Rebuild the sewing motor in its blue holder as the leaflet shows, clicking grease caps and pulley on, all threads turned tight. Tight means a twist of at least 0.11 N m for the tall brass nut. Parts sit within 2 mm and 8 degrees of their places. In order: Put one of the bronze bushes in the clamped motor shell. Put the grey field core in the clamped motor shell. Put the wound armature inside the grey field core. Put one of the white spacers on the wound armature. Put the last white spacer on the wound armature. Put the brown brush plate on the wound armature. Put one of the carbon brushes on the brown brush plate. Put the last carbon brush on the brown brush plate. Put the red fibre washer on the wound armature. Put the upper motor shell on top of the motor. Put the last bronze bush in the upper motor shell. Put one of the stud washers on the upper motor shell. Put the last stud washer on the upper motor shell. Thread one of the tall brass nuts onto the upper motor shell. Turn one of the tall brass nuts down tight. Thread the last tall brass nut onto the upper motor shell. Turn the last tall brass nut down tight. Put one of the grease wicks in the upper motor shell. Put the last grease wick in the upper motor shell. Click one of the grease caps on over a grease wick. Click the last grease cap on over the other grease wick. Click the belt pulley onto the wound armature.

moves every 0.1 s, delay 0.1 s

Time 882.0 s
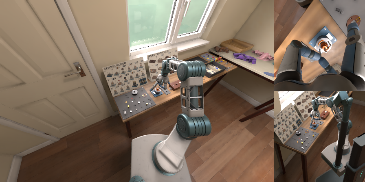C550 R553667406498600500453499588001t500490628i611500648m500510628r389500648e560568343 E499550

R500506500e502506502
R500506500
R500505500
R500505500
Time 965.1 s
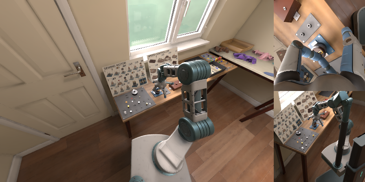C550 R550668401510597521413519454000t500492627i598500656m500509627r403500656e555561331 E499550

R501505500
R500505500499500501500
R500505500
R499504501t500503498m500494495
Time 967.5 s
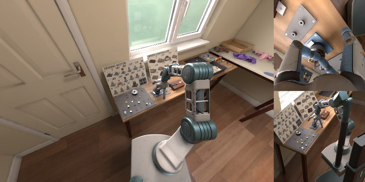C550 R549673401490599511412496453000t500492628i598500656m500509628r403500656e564566336 E499550

Rt500502498m500497497
Rt500500499m500500501
Rt500498500m500502500
Rt500495500m500505500
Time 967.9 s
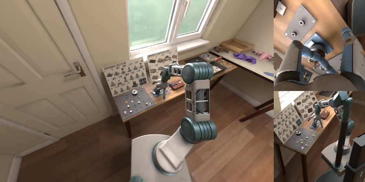C550 R549673401490599511412496453000t500492628i598500656m500509628r403500656e564566336 E499550

Rt500493500i511500494m500506499r489500494
Ri517500490m500505500r485500492
Ri518500489r481500488
Ri515500489r484500489
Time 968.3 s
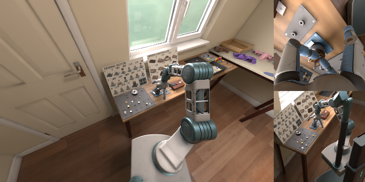C550 R549673401490599511412496453010t500485627i606500651m500514627r395500652e564566336 E499550

Ri511500491r489500491
Rr492500494
hold
Ri502500498
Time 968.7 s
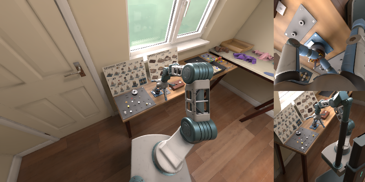C550 R549673401490599511412496453012t500484627i622500640m500515628r379500640e564566336 E499550

Rr499500499
R499495498500502500500
R497486495500505500500
R493482489500514499500
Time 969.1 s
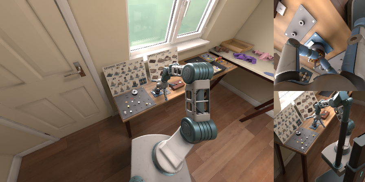C550 R549672401490599511411496454012t500484627i624500639m500515628r376500638e564566336 E499550

R488485481500527499500
R483490475501536500500
R482493471501540499500
R482496470500541499500
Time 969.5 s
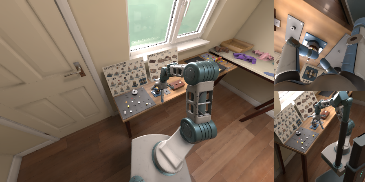C550 R544666394495599515401497488012t500484627i624500638m500516628r376500638e560559328 E499550

R480499471500542499500
R481500471500542499500
R481500471500542499500
R481500471500542498500e485498491
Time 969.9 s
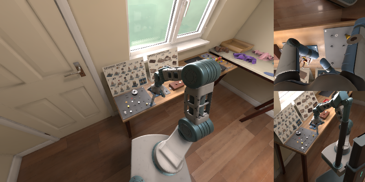C550 R537665381505599516412497548012t500484627i624500638m500516628r376500638e553554320 E499550

R481500471500542498500
R482500470499542499500
R481501471499542499500
R481501472499542499500
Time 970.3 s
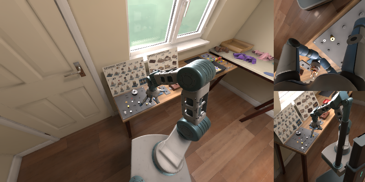C550 R529665368515598510457498590012t500484627i624500638m500516628r376500638e547553317 E499550

R481500472499542499500
R482500473499540499500
R484502475498537499500
R486504478498532500500
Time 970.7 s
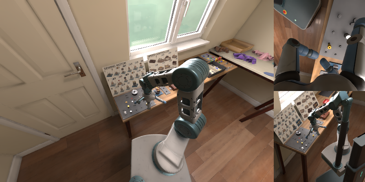C550 R522665356520598498517498599012t500484627i624500638m500516628r376500638e542552317 E499550

R490505482499526500500
R493507487499519500500
R495509492499512500500
R497508496499506501500
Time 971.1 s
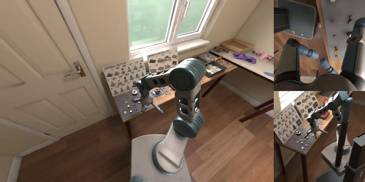C550 R517667348518598490553499585012t500484627i624500638m500516628r376500638e540553318 E499550

hold
hold
R500499500500500500500
R500500500
